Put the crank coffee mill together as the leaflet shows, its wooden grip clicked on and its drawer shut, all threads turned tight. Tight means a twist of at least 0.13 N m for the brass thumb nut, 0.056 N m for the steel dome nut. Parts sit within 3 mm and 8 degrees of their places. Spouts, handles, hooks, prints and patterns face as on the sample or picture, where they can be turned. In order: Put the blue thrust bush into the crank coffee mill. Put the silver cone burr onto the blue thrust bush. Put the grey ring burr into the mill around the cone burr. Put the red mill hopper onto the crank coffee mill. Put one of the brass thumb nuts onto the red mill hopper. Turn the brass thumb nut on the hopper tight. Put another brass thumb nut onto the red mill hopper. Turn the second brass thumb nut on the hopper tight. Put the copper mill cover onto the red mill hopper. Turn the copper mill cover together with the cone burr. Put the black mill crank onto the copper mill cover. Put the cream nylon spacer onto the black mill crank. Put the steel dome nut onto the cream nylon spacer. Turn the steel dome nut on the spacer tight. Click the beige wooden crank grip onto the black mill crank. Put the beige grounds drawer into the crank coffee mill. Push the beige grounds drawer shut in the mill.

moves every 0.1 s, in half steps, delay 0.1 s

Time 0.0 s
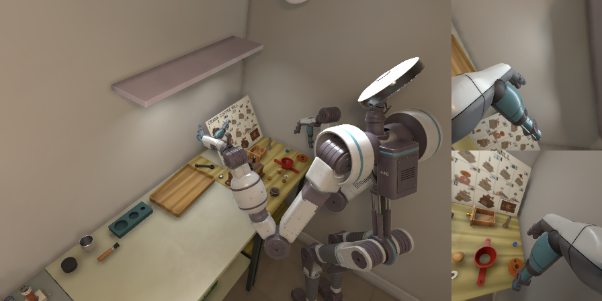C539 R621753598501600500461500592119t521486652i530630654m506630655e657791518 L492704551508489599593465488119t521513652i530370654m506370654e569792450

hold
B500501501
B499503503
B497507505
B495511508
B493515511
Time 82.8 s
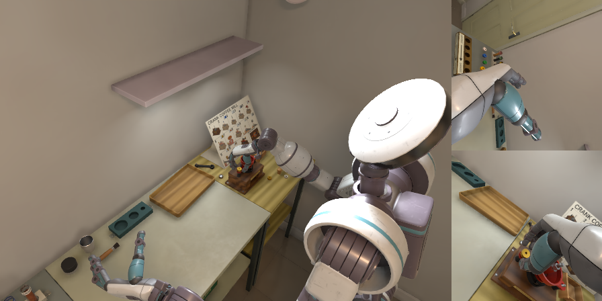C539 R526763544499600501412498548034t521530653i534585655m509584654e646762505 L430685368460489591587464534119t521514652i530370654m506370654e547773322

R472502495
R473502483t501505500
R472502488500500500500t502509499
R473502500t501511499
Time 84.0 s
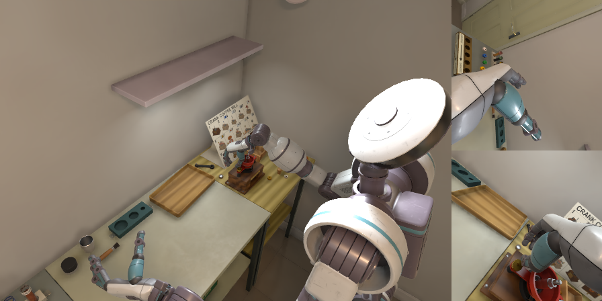C539 R522763551500600500412500547026t520538652i534585655m509584654e642760509 L430685368460489591587464534119t521514652i530370654m506370654e547773322

R521502488t499491502
R512500476t502496501
R502500472
R492500467t505499501
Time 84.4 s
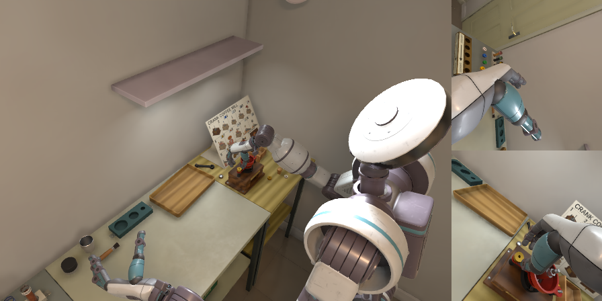C539 R525763547500600501412500547035t517529653i534585655m509584654e645761507 L430685368460489591587464534119t521514652i530370654m506370654e547773322

R482500467t506501500
R474500472t508504500
R469500485t507508499
R473500500t504509499
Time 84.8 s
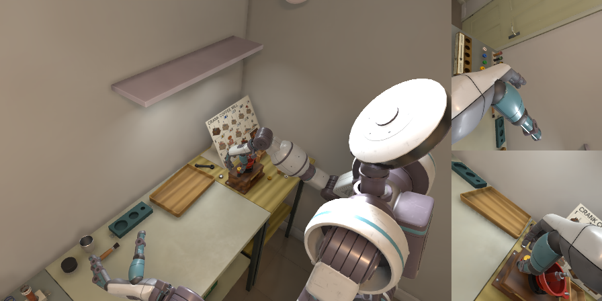C539 R521763542500600501412500547038t524526654i534585655m509584654e641762506 L430684368460489591587464534119t521514652i530370654m506370654e547773322

R478502514t501508499
R488500524t499505499
R498500530
R508500533t496502500
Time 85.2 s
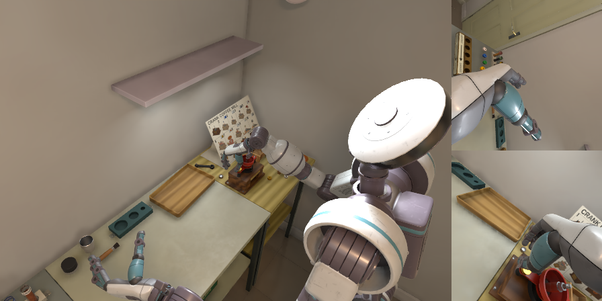C539 R518763545500600500412500547030t527534653i534585655m509584654e638761507 L430685368460489591587464534119t521514652i530370654m506370654e547773322

R518500533t493499500
R526502526t492495501
R530502516t492492501
R528502502t494489502
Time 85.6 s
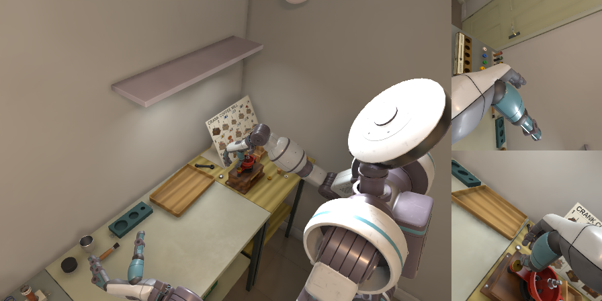C539 R522763551500600500412500547025t521539652i534585655m509584654e642760509 L430685368460489591587464534119t521514652i530370654m506370654e547773322

R522502486t496489502
R513500475t499492501
R504498471t502498500
R492500470t504501500
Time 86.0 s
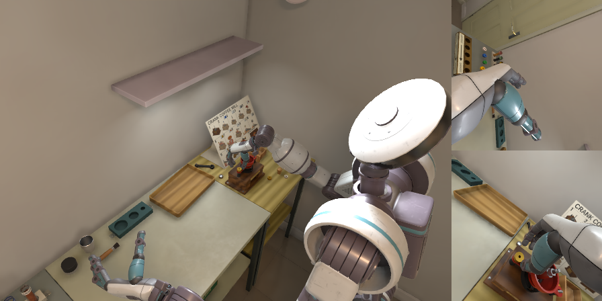C539 R525763547500600501412500547037t517527654i534585655m509584654e645761507 L430684368460489591587464534119t521514652i530370654m506370654e547773322

R482502470t505503500
R476500475t506505500
R470500486t507508499
R472500502t505510499
